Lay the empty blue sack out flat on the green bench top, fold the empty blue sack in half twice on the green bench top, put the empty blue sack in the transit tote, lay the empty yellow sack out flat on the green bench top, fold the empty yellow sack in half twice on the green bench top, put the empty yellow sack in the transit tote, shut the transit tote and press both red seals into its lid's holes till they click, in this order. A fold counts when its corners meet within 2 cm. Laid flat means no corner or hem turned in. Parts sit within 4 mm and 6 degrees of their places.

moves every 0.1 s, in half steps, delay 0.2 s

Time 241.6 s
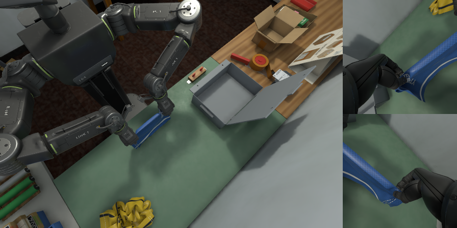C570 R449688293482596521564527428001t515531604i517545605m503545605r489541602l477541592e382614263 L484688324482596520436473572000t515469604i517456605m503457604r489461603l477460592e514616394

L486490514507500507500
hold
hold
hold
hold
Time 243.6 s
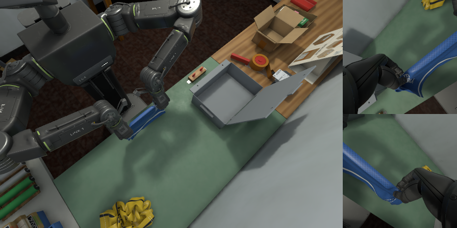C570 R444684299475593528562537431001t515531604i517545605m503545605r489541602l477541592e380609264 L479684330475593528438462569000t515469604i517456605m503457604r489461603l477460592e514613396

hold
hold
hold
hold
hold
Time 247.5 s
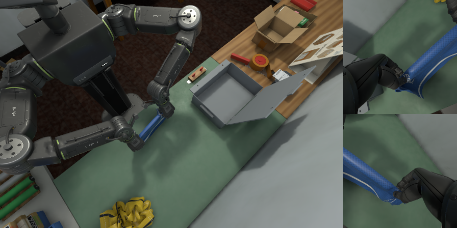C570 R454696288473593526566538435001t515531604i517545605m503545605r489541602l477541592e386617264 L485696323473592527434462565000t515469604i517456605m503457604r489461603l477460592e514620390

R494520503500516500500 L522520474499516499500
R501522496500512500500 L524522473499512499500
R507524493500510500500 L524524470499510499500
R508524491500510500500 L525524471500510500500
R510526490500510500500 L525524471500508500500
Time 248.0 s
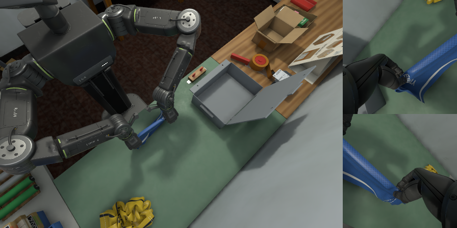C570 R452700290476593529557538427001t515531604i517545605m503545605r489541602l477541592e386619263 L490700318477592530443462573000t515469604i517456605m503457604r489461603l477460592e514621387

R512528484 L525528471
R518534478e516522504 L526532470499504499500
R522536474e521524507 L526536470
R524536473e523522508 L528536471
R517528480 L519526480
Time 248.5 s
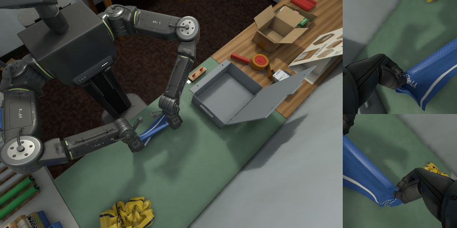C570 R455706287478592531553538424001t515531604i517545605m503545605r489541602l477541592e388622264 L495706311478592532447461575000t515469604i517456605m503457604r489461603l477460592e513625383

hold
L503504497
hold
hold
hold
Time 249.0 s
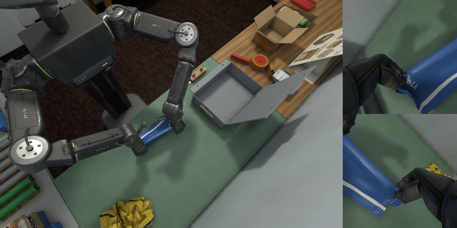C570 R458710284478593531553538424001t515531604i517545605m503545605r489541602l477541592e391625265 L498710308478592531447462576000t515469604i517456605m503457604r489461603l477460592e512628379

hold
R507514490499498499500 L506512497499498499500
R517528480499496499500 L511528491499496499500
R522540471499494499500 L517540486499494499500
R526546467499494499500 L518546484499492499500
R525548468497494497500 L518548484497492497500
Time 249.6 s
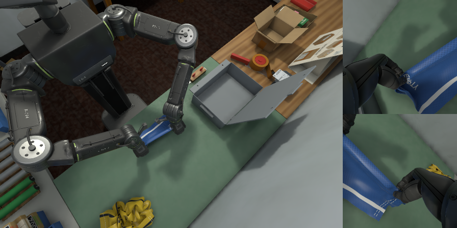C570 R459713282478593530554537425001t515531604i517545605m503545605r489541602l477541592e392627265 L499713307478593531446463575000t515469604i517456605m503457604r489461603l477460592e511629378

R525550468497494497500 L517548486e488530475
R522550471497494497500 L517550486496494499500
R522552474497494497500 L515550487496494499500
R521554476 L515552487497494497500
R519552477497496497500 L512552487497494497500
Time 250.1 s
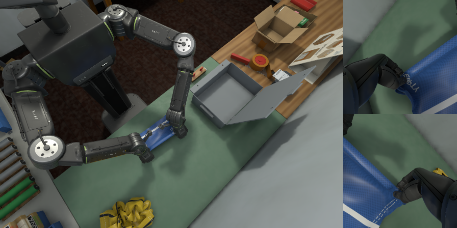C570 R464722276477593528558536427001t515531604i517545605m503545605r489541602l477541592e396634267 L503722303478593529443464573000t515469604i517456605m503457604r489461603l477460592e509635374

R512538484 L508538491
R505520489497498497500
Re504502504
hold
hold
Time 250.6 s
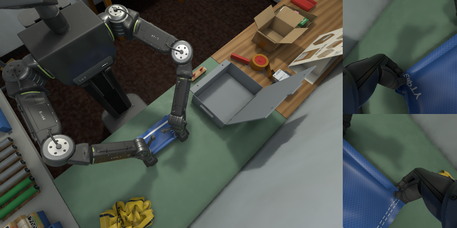C570 R468730272478594527559535428001t515531604i517545605m503545605r489541602l477541592e399641269 L505730301478594527440465572000t515469604i517456605m503457604r489461603l477460592e507641371

hold
hold
R488460513500498500500 L486460517
R475420526500496500500 L470420534500496500500e523444536
R464386537 L458386549e529422550
R458376543500494500500 L450374557500494500500
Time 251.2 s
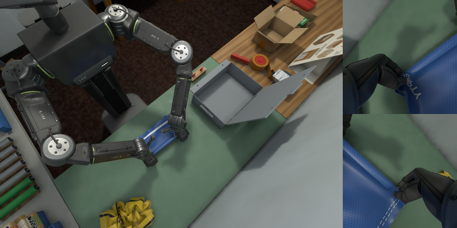C570 R467730272478594526560534428001t515531604i517545605m503545605r489541602l477541592e399640269 L504730301478594527440465572000t515469604i517456605m503457604r489461603l477460592e507641371

R453376549501494501500 L446376562501496501500
R447382555504496504500e459420485 L440380565506496503500
R440386562507498507500 L436388569509498506500e511432555
R433392569510498510500 L432392573511498508500
R426396576512498511500 L428396578510500510500
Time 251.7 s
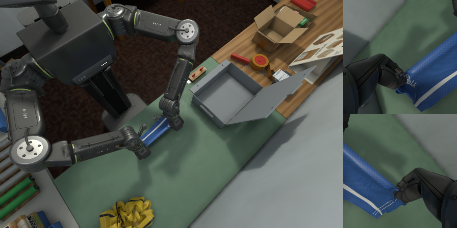C570 R460707281478594526562534429001t515531604i517545605m503545605r489541602l477541592e390624264 L495707312477594525438466570000t515469604i517456605m503457604r489461603l477460592e513626383

R422402581513498512500 L424402582512500511500
R418414585514500514500e465448499 L420414586514502514500e497444547
R414430589517500517500e472444506 L415430593519502515500e492440537
R408452595523500522500e482448510 L411452598524502521500e492452528
R404474599527498526500e490466507 L407472602529500525500e496480524
